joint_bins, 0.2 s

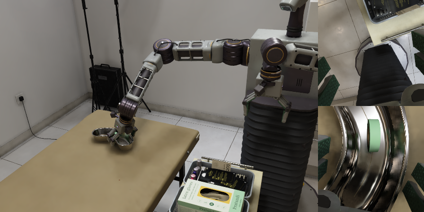R joints 84 87 -107 90 67 -80 123, 422 -710 750, -17 -39 -90, -92 40 0, 112. L joints 104 19 -84 92 -76 100 -105, 507 -31 1064, 0 0 -100, 0 -100 0, 112. Torso joints 257. Camera 1483 61 1596, -79 -41 -46, -44 90 -4

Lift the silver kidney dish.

128 128 128 128 128 128 128 164 128 128 128 128 128 128 128 255 128
